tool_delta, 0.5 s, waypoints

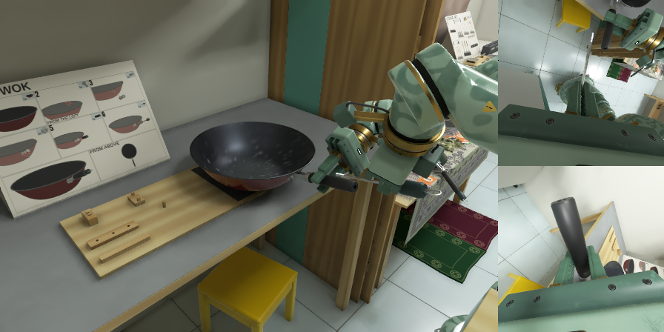R 159 436 684, -68 52 -52, -52 -84 -17, 23. L 216 310 484, 10 88 46, 60 -42 68, 4. Base. Camera 537, 0 50 87, 100 -1 0

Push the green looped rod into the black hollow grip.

R500500500500500500477 L463555595501503501497 B500500500
